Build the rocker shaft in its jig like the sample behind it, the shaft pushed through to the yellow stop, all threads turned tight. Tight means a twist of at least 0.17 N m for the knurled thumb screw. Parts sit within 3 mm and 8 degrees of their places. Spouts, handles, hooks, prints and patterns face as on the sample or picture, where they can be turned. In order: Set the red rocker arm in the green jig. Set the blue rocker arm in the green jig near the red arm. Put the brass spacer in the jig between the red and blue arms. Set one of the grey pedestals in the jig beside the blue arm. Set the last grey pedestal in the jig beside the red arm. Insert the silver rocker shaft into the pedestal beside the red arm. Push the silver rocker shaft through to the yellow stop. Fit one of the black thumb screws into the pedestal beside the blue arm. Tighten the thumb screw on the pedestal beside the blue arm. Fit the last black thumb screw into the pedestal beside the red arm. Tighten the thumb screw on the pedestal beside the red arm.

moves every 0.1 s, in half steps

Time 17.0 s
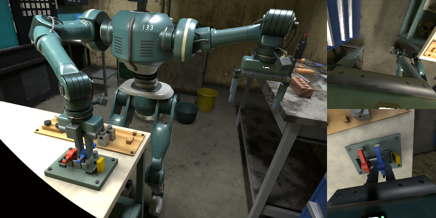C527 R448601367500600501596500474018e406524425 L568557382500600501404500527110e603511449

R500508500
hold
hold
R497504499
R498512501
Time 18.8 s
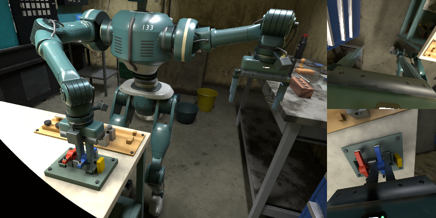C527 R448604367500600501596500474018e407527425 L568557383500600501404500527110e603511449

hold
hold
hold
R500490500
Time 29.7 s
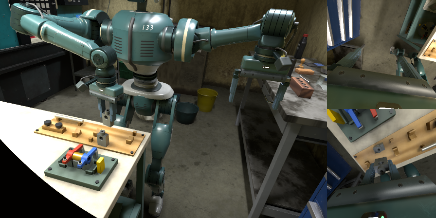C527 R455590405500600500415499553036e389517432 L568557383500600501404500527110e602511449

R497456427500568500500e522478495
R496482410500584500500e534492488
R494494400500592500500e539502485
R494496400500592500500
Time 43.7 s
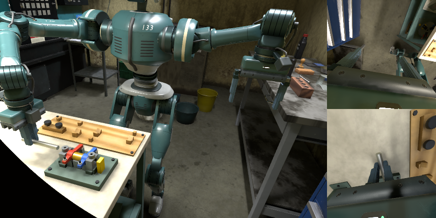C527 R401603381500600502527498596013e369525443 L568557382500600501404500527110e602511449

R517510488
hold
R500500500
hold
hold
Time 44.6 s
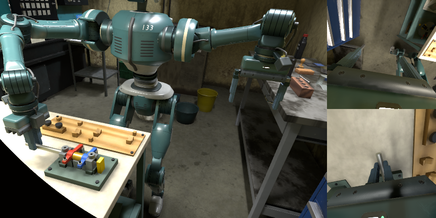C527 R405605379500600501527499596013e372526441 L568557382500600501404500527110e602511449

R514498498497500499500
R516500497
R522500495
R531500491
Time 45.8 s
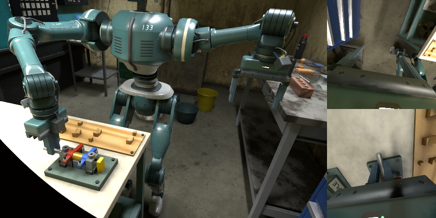C527 R421605375499600501527500596013e383528434 L568557383500600501404500527110e602511449

R529500492
hold
R510500498
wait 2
R506500499
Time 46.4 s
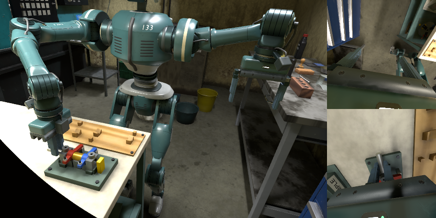C527 R424605374499600501527500596013e385528433 L568557383500600501404500527110e602511449

R502502499499500498510
hold
hold
R500500500
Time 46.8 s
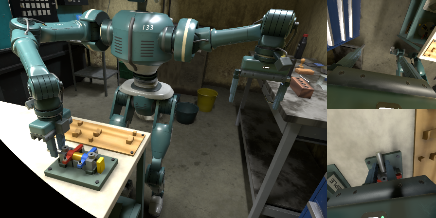C527 R424605374500600500527500596023e385528433 L568557383500600501404500527110e603511449

R496500502
R485500505
R469500509
R453500512e470490517
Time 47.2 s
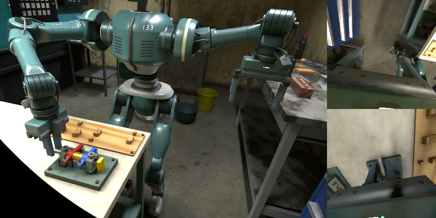C527 R420605375500600500527500596023e382528434 L568557383500600501404500527110e603511449

R447500514
R455500511
R466500508
R482500503
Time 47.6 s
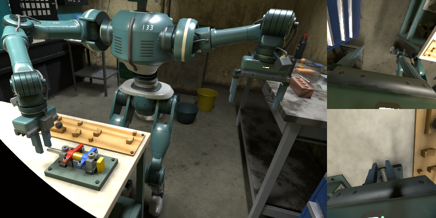C527 R411605377500600500527500596023e376526438 L568557383500600501404500527110e603511449

hold
R500500500
R500500500502502499483
hold
R500500500500500500500
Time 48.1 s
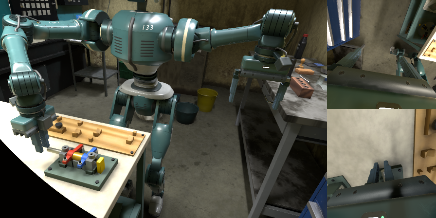C527 R411605377500600501528499596011e376527438 L568557383500600501404500527110e603511449

hold
R503500501
R512500497
R525500493
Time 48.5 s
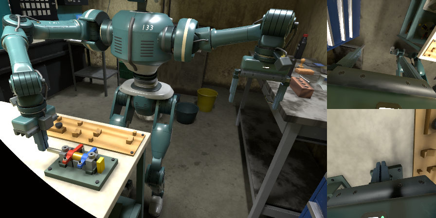C527 R412605377500600501527499596002e376527438 L568557383500600501404500527110e603511449

R534500492
R535500491
R544500490
R545500489
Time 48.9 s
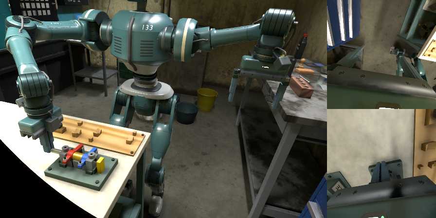C527 R417605376499600501528499596002e380527435 L568557383500600501404500527110e602511448

R544500490
R540502491
R535502491
R532502493
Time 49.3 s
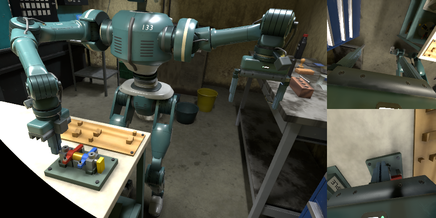C527 R424605374499600501527499596002e385527432 L568557383500600501404500527110e602511449

R524502494
hold
hold
R514502498
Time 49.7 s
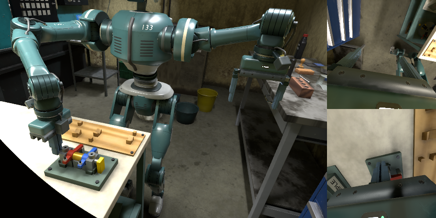C527 R424605374498600501528499596002e386528432 L568557383500600501404500527110e602511448

R506502499
R500502500
R494498502
R494484502
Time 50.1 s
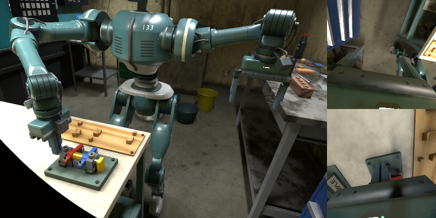C527 R423605374500600501527499596002e384528433 L569557383500600501404500527110e603512449

R494464502500498500500
R492446517500490500500
R486444534500476500534
R475468559500458500500
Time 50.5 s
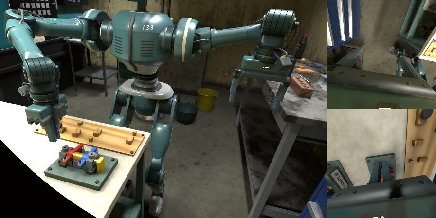C527 R421594379500600500515500599012e379522436 L568557383500600501404500527110e603511449

R465498580500444500500e436480549
R461514591502436499500e434492555
R461516591502434499500
R461518591503436501500
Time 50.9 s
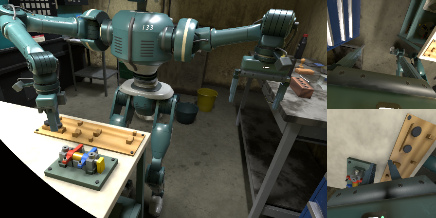C527 R413597398500600500469500595036e365520448 L568557383500600501404500527110e603511449

R461518591501438502500
R465518585500440500500
R469520574502446499500
R479524548502466499500
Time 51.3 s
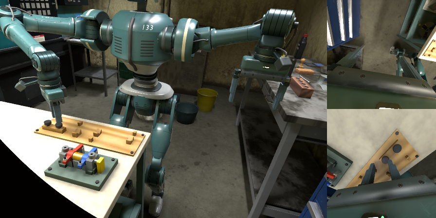C527 R406601415500600501434500575036e355522461 L568557383500600501404500527110e603511449

R490526522500484500500
R496518506
R501508502
hold
hold
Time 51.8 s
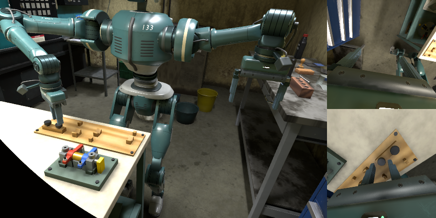C527 R406604417500600500431500572036e353524463 L568557383500600501404500527110e603511449

R500512500
R500522500e505502491
R500526500503500501500
R499524498501500502477
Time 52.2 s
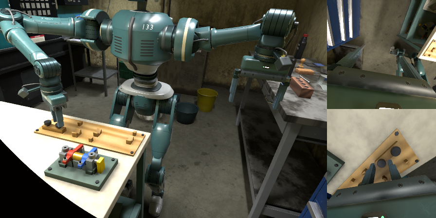C527 R406607417500600501431499572036e354524462 L568557383500600501404500527110e603511449

R498516501500500500500
hold
hold
R502496499
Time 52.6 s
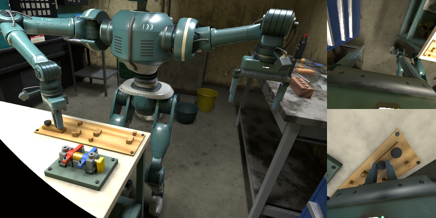C527 R405609417500600501431499572023e354525462 L568557383500600501404500527110e603511449

R502480499
R501460497
R510442487500492500500
R525434472500482500500
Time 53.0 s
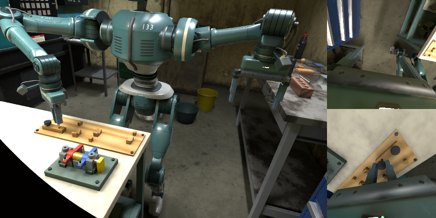C527 R406602416500600501429499571023e354522462 L568557383500600501404500527110e603511449

R548446451500466500500
R564468435500454500500
R570482426500448500500
R571484423500446500500e569492429
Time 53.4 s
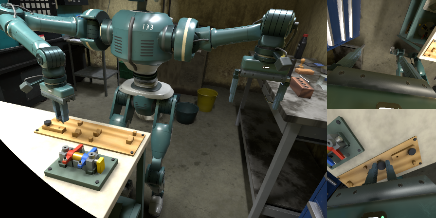C527 R418594403500600501411499546023e364519449 L568557382500600501404500527110e603511449

R572482425500446500500
R572482425500448500500
R572482425499448498500
R570484426497448499500
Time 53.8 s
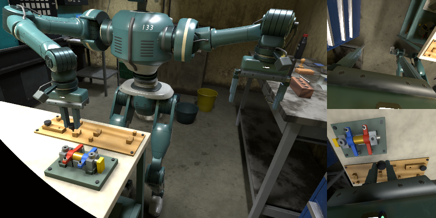C527 R433590387500600502400500509023e380520436 L568557383500600501404500527110e603511449

R570482426497446499500
R570484426498448501500
R566494430498452501500
R558504438498456501500
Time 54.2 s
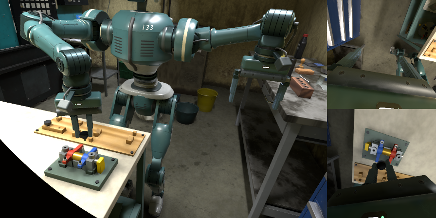C527 R448587371500600501404500472023e400523427 L568557383500600501404500527110e603511449

R535520461498472501500
R514528483497488499500
R500522496
R497506499500500500500
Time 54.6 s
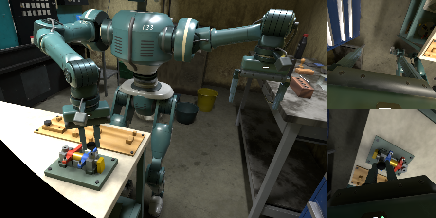C527 R453591366500600500409500460023e408527425 L568557383500600501404500527110e603511449

hold
R500500500
hold
R500504500
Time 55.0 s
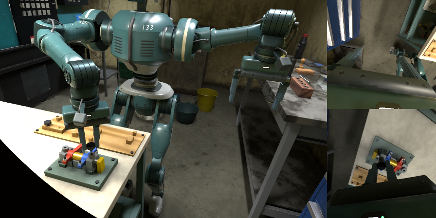C527 R453591366500600501408500460023e409527425 L568557383500600501404500527110e603511449

R500508500
R500510500
R500512500
R500512500
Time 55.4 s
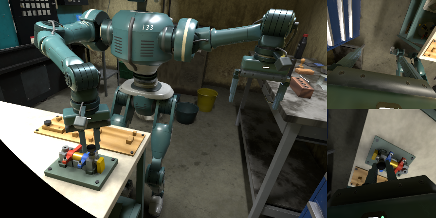C527 R453594366500600501408500460023e409528425 L568557383500600501404500527110e603511449

R500512500500510500500
R500508500500550500500
R500502500500594500500
R500500500500616500500
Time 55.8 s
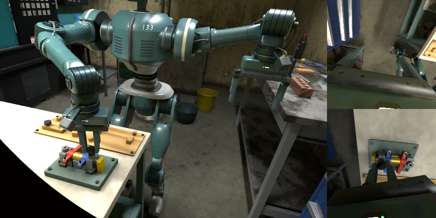C527 R453595366500600501400499505023e409528425 L568557383500600501404500527110e603511449

R500500500500620500500e503486501
R500500500500622500500
R500500500500622500500
R500500500500622500500
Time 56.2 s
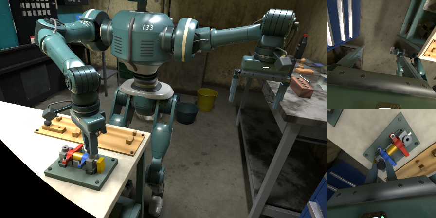C527 R453595366500600501440499580023e410526425 L568557383500600501404500527110e603511449

R500500500500622500500
R500500500500622500500
R500500500500622500500
R500500500500622500500
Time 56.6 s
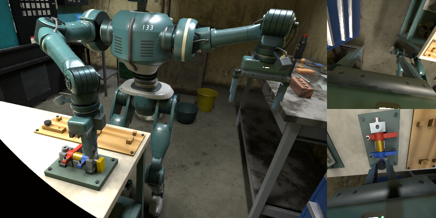C527 R453595366500600501524499597023e410525425 L568557383500600501404500527110e603511449

R500500500500622500500
R500500500500622500500
R500500500500620500500e505482502
R500500500500622500500
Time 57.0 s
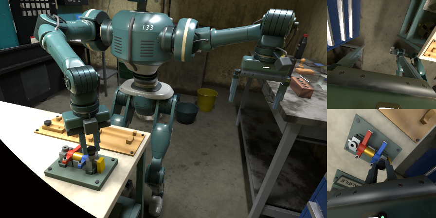C527 R453595366500600501590499543023e411523425 L568557383500600501404500527110e603511449

R501500502500622500500
R500500500500622500500
R500500500500622500500
R500500500500622500500
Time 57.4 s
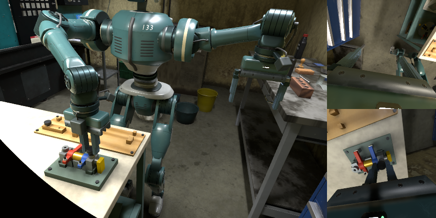C527 R453595366500600501590500457023e412521425 L568557383500600501404500527110e603511449

R500500500500622500500
R500500500500622500500
R500500500500622500500
R500500500500622500500
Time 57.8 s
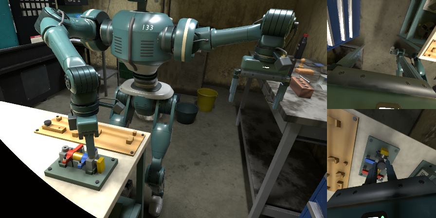C527 R453595366500600500523500403023e413518425 L568557383500600501404500527110e603511449

R500500500500622500500
R500502500500622500500
R500502500500614500500e516484502
R500502500500572500500
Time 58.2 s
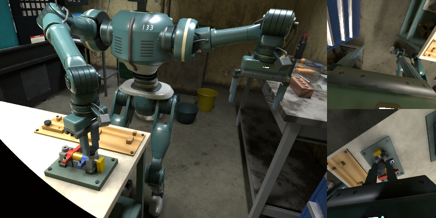C527 R453595366500600500444500417023e415516426 L568557383500600501404500527110e603511449

R500500500500528500500
hold
hold
R500502500500500500510
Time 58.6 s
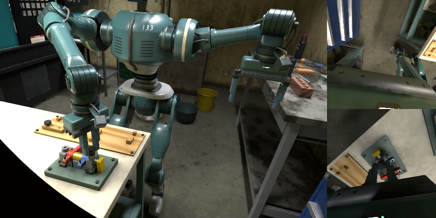C527 R453595366500600500439500420024e416515426 L568557383500600501404500527110e602512449

hold
hold
hold
R500500500500492500500
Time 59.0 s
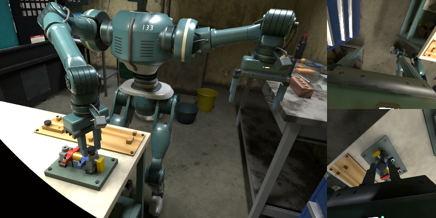C527 R453595366500600500440500420033e416515426 L568557383500600501404500527110e602511449

R500500500500450500500
R500498500500406500500
R500500500500382500500
R500500500500378500500
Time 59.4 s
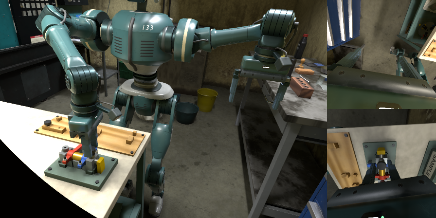C527 R453595366500600500503500400033e414517425 L568557383500600501404500527110e602511449

R500500500500378500500
R499498498500378500500
R499498498500378500500
R500500500500376500500
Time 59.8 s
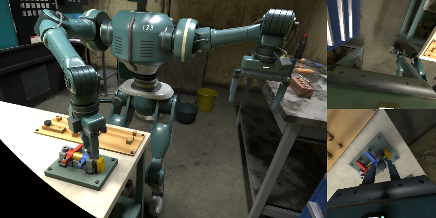C527 R453595366500600501579500439033e412520425 L568557383500600501404500527110e602512449

R500500500500376500500
R500500500500378500500
R500500500500378500500
R500500500500378500500
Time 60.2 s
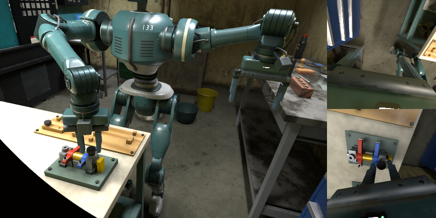C527 R453595366500600501597500524033e411523425 L568557383500600501404500527110e602512449

R500500500500378500500e498502501
R500500500500378500500
R501500502500376500500
R501500502499376498500
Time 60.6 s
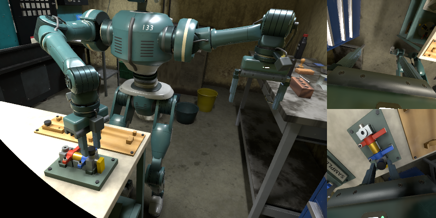C527 R453595366500600501542499591033e410524425 L568557383500600501404500527110e602512449

R500500500500378500500
R499500498500378500500
R502500499500378500500
R500500500500378500500
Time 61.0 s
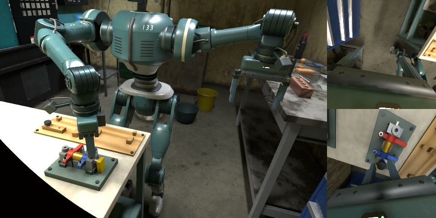C527 R453595366500600501456499590033e409526425 L568557383500600501404500527110e602512449

R500500500500376500500
R498500501500384500480
R500500500500426500500
R500500500
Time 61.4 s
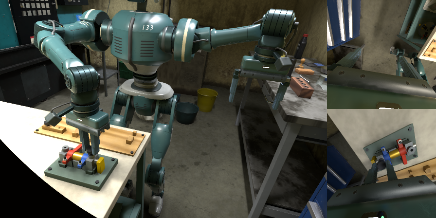C527 R453595366500600501410500544024e408528425 L568557383500600501404500527110e602512449

hold
R500500500500508500500
R500500500500550500500
R500500500500594500500e504486500
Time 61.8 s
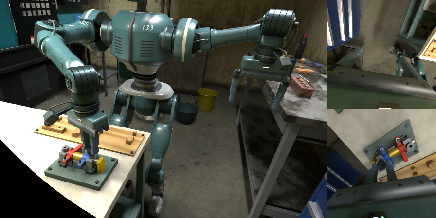C527 R453595366500600501423499564024e409528425 L568557383500600501404500527110e602512449

R500500500500618500500
R500500500500622500500
R500500500500622500500
R500500500500622500500
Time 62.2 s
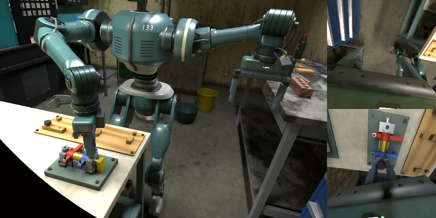C527 R453595366500600501500499600024e410525425 L568557383500600501404500527110e603511449

R500500500500622500500
R500500500500622500500
R500500500500624500500
R500500500500624500500
